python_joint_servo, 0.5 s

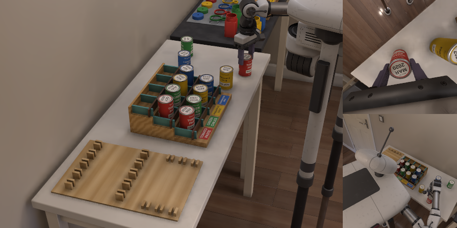R joints 93 94 -80 134 -81 94 -130, 546 -148 73, 0 0 -100, 15 99 0, 53. Torso joints 594. Base. Camera -316 1442 1056, 51 -64 -57, -80 -60 -3
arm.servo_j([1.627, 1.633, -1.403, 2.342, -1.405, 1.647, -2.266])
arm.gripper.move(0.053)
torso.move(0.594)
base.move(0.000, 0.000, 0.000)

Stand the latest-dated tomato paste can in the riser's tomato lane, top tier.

arm.servo_j([1.605, 1.688, -1.293, 2.311, -1.292, 1.693, -2.253])
arm.gripper.move(0.043)
